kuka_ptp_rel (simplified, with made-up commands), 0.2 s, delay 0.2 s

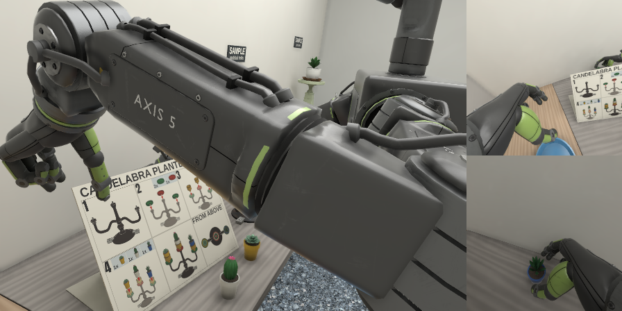R joints 58 29 -71 57 66 -30 45, 671 -148 68, 8 52 -85, 99 -15 0, 63, tips 15 8 124, 24 86 126, 6 86 125, -10 40 66, -21 39 60. L joints 112 89 -95 107 105 -65 20, 437 368 360, -4 -38 -93, -100 9 0, 62, tips 15 -8 124, 24 -86 126, 6 -85 126, -10 -40 66, -22 -39 60. Torso joints 448. Base. Camera 147 725 545, 23 -93 -29, -96 -27 9

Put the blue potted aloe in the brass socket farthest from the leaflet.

R: PTP_REL {A1 -0.34, A2 -0.84, A3 0.01, A4 -1.15, A5 0.06, A6 0.60, A7 -0.47}
L: GRIP(61.9)
